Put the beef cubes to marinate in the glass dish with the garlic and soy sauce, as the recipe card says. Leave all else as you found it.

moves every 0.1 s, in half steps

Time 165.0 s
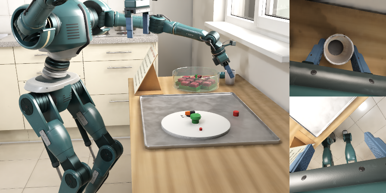C518 R493542569500600499453500412110e427499534 L608610667548588499497500400053e514546697

L500510500
hold
hold
hold
hold
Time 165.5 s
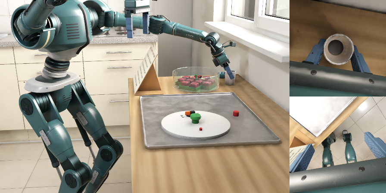C518 R493542569500600499453500412110e427499534 L608611667548588498497500400053e514546697

hold
hold
hold
hold
L500500500500500500521
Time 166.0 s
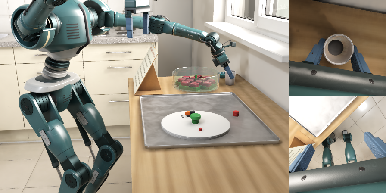C518 R493542569500600499453500412110e427499534 L608612667548588498497500400053e514546697

hold
hold
hold
hold
hold
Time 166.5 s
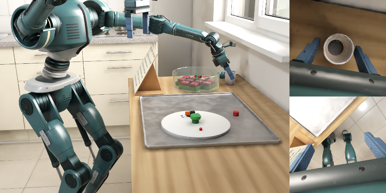C518 R493542569500600499453500412110e427499534 L608611667548588498497500400074e514546697

L496494500
L488480500
L478458502
L467436500
L455422500501500502481
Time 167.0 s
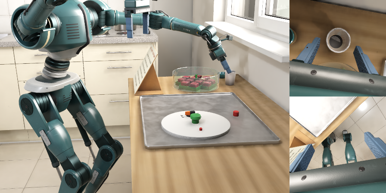C518 R493542569500600499453500412110e427499534 L602601667548588499497500400074e514541705

L444416498499498503500
L430432491497492509500
Re500500500 L408468476491482520500e488470534
L392498462490474528500
L386512460490470533500
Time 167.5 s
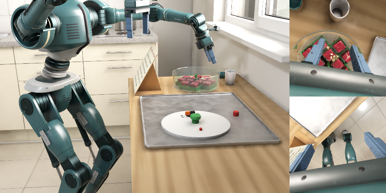C518 R493542569500600499453500412110e427499534 L580591661535594500511495401055e510533717

L385514458490468533500
L385514458491468534500
L386514457493468533500
L389514457497468533500
L402512463498472530500
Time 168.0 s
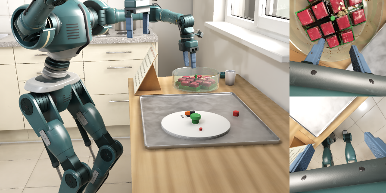C518 R493542569500600499453500412110e427499534 L553594652511599500538496408055e510533717

L428508473500480522500
L456504483499488513500
L480502491
hold
hold
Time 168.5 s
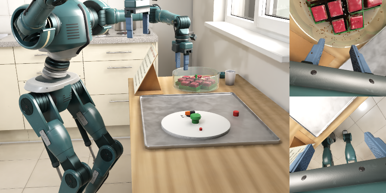C518 R493542569500600499453500412110e427499534 L542595648500600500547500412055e511534716

hold
hold
B501499500
B503497498
B506492496
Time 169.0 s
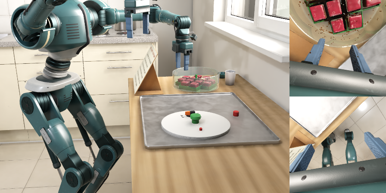C518 R493541568500600499453500412110e427499534 L543595647500600500547500412055e511534715

B509487494
B513482492
B516478489
B519475487
B521471486
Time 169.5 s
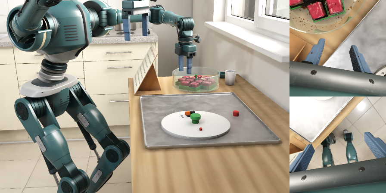C518 R491542551500600499450500414110e425499521 L544595628500600500544500410055e515534700

B524468485
B526465483
B527463482
B528462481
B528461481
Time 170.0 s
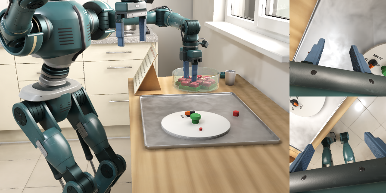C518 R488542522500600499444500417110e420499497 L546595595500600500538500407055e521534669

B528461481
B528461481
B528462482
B527464483
B525466483
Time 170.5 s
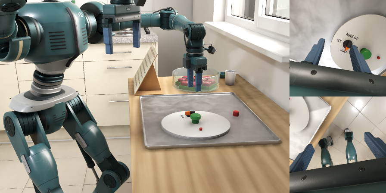C518 R483542492500600499439500421110e413499471 L545595561500600500532500405055e526534636

B523469484
B521472486
B518475488
B515479490
B512484492
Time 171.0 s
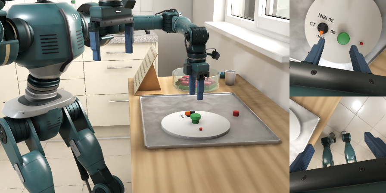C518 R478542473500600499435500424110e407499453 L544595539500600500527500404055e527534612

B509489495
B505493497
hold
hold
hold
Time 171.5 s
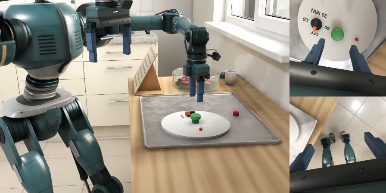C518 R477542468500600499435500424110e405499449 L543595534500600500526500404055e528534607

hold
hold
hold
hold
hold
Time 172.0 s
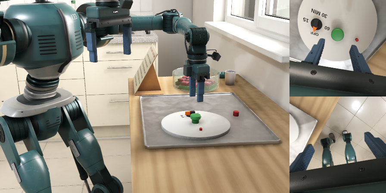C518 R477542468500600499435500424110e405499449 L543595534500600500526500404055e528534607

hold
hold
hold
hold
hold
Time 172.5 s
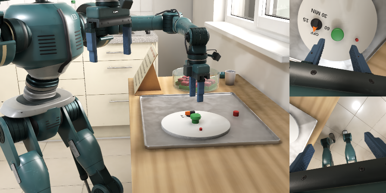C518 R477542468500600499435500424110e405499449 L543595534500600500526500404055e528534607

hold
hold
hold
hold
hold
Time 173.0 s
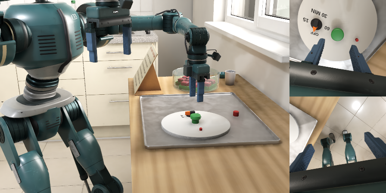C518 R477542468500600499435500424110e405499449 L543595534500600500526500404055e528534607

hold
hold
hold
hold
hold
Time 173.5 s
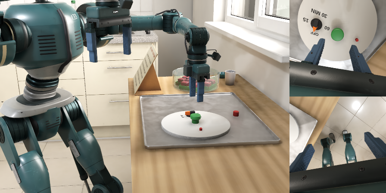C518 R477542468500600499435500424110e405499449 L543595534500600500526500404055e528534607

hold
hold
hold
hold
hold
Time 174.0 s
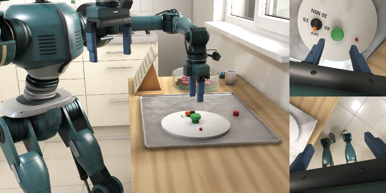C518 R477542468500600499435500424110e405499449 L543595534500600500526500404055e528534607

hold
hold
hold
hold
hold
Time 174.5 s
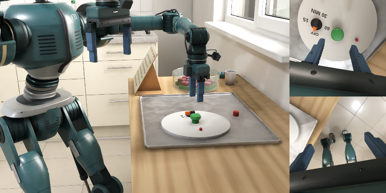C518 R477542468500600499435500424110e405499449 L543595534500600500526500404055e528534607

hold
hold
hold
hold
hold
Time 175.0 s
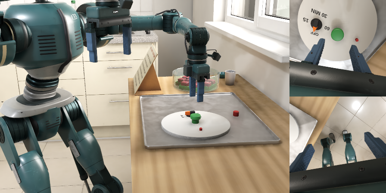C518 R477542468500600499435500424110e405499449 L543595534500600500526500404055e528534607

hold
hold
hold
hold
hold
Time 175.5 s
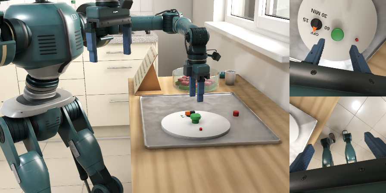C518 R477542468500600499435500424110e405499449 L543595534500600500526500404055e528534607

hold
hold
hold
hold
hold
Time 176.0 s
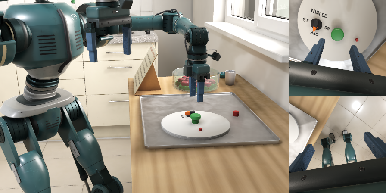C518 R477542468500600499435500424110e405499449 L543595534500600500526500404055e528534607

hold
hold
hold
hold
hold
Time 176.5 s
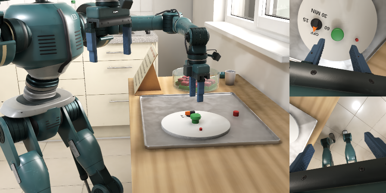C518 R477542468500600499435500424110e405499449 L543595534500600500526500404055e528534607

hold
hold
hold
hold
hold
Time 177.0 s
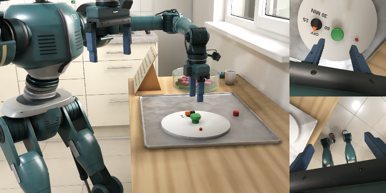C518 R477542468500600499435500424110e405499449 L543595534500600500526500404055e528534607

hold
hold
hold
L500502500
L500512500
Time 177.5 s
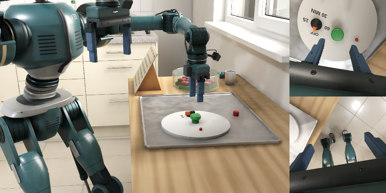C518 R477542468500600499435500424110e405499449 L543595534500600500526500404055e528534607

L500528500
L500554500
L498572501
L498574501
L500564500
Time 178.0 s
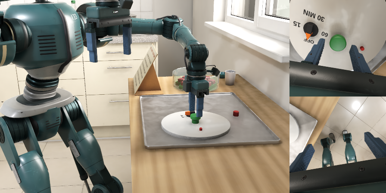C518 R477542468500600499435500424110e405499449 L543611534500600500526500404055e528540606

L499550498
L499536498
L500518500
L501506502
hold
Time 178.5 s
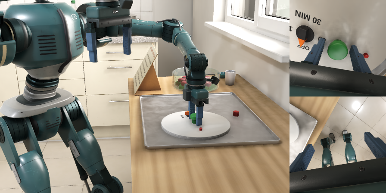C518 R477542468500600499435500424110e405499449 L543617534500600500526500403055e527543605

L500500500500500500472
hold
hold
hold
hold
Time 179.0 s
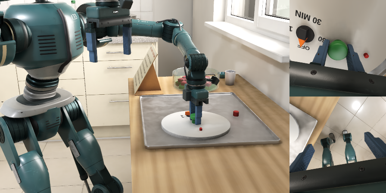C518 R477542468500600499435500424110e405499449 L543617534500600500526500403037e527543605

hold
L500498500
L500484500
L500462500
L500430500
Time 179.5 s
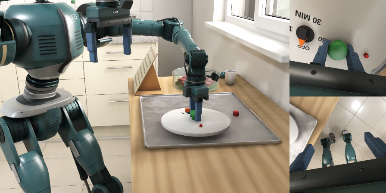C518 R477542468500600499435500424110e405499449 L543612534500600500526500404037e527542605

L502408506
L503408531500496500500
L509424561500490500500
L512456588500486500500
L514484603500484500500e476490592
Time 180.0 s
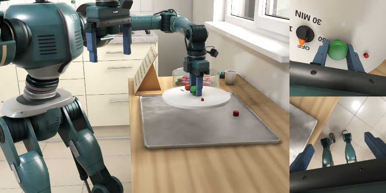C518 R477542468500600499435500424110e405499449 L545594548500600500533500406037e526535618

L517498611501482502500e467496593
L517500611501482502500e462498589
L515502612500482500500e456502583
L515500612502482499500e451500579
L515500612502484499500
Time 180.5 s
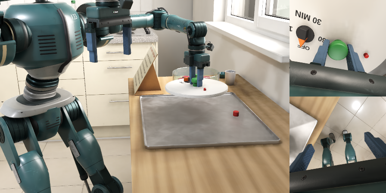C518 R477542468500600499435500424110e405499449 L549594577500600500548500413037e515534641

L516498609500484500500
L516498609501482502500
L517498611501482502500
L517500611500484500500
L515500612500482500500
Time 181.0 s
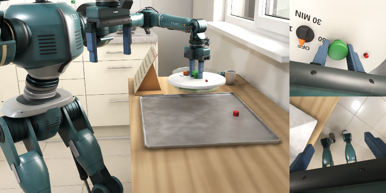C518 R477542468500600499435500424110e405499449 L554594606500600499561500421037e501534657

L514498610502482499500e452504536
L516498609502482499500e459506532
L516498609500482500500e461506525
Re502500499 L516498609500482500500e467502519
L514500610500484500500e471502514
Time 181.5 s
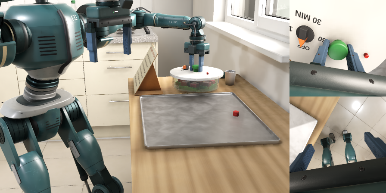C518 R477541468500600499435500424110e405500449 L558594636500600500573500432037e490535665

L516500609500484500500
L515500607502482499500
L515498600502484499500
L511498576500488500500
L508498549500492500500
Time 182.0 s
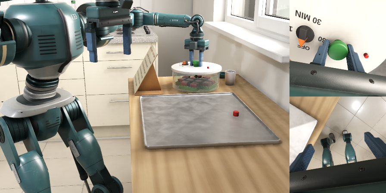C518 R477542468500600499435500424110e405499449 L561594660500600499582500442037e487535666

L504498524
hold
hold
hold
hold
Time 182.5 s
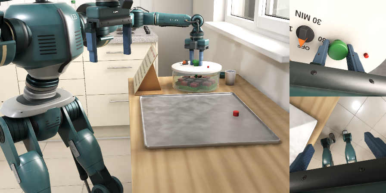C518 R477542468500600499435500424110e405499449 L562594662500600500582500443037e487535666

hold
hold
hold
hold
hold
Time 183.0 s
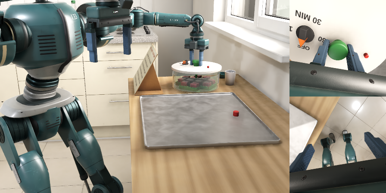C518 R477542468500600499435500424110e405499449 L562594662500600500582500443037e487535666

hold
hold
hold
hold
hold
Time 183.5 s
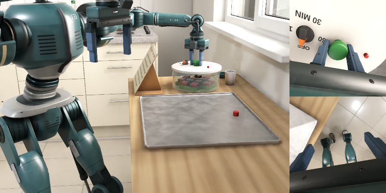C518 R477542468500600499435500424110e405499449 L562594662500600500582500443037e487535666

hold
hold
hold
hold
hold
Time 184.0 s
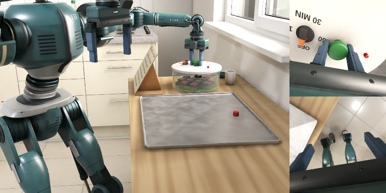C518 R477542468500600499435500424110e405499449 L562594662500600500582500443037e487535666

hold
hold
hold
hold
hold
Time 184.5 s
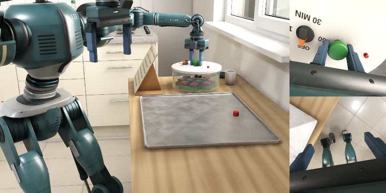C518 R477542468500600499435500424110e405499449 L562594662500600500582500443037e487535666

hold
hold
hold
hold
hold
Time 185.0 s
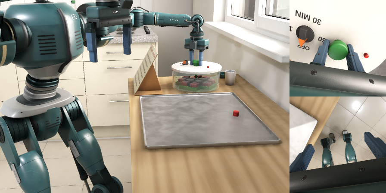C518 R477542468500600499435500424110e405499449 L562594662500600500582500443037e487535666

hold
hold
hold
hold
hold
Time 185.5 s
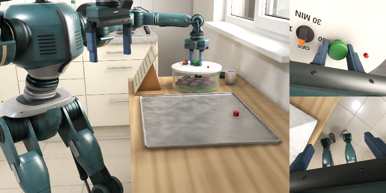C518 R477542468500600499435500424110e405499449 L562594662500600500582500443037e487535666

hold
hold
hold
hold
hold
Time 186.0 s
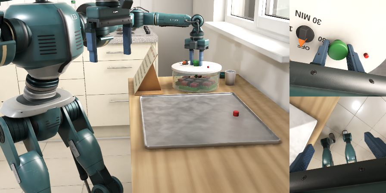C518 R477542468500600499435500424110e405499449 L562594662500600500582500443037e487535666

hold
hold
hold
hold
L500512500
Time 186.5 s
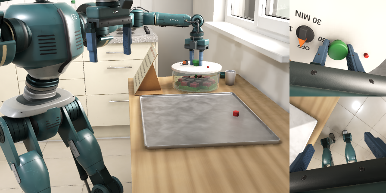C518 R477542468500600499435500424110e405499449 L562594662500600500582500443037e487535666

L501524502
L501528502
L502522499
L501516497
L500512500e501508497
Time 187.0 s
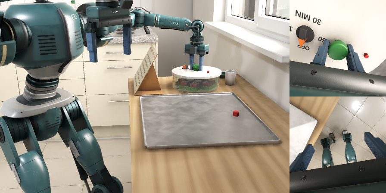C518 R477542468500600499435500424110e405499449 L562600662500600500582500443037e488535666

L500508500
hold
hold
hold
hold
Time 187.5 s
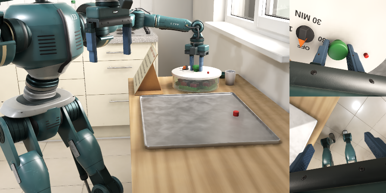C518 R477542468500600499435500424110e405499449 L562601662500600500582500443037e488536666

L498508501
L498514501
L498522501
L498530501
L499538503
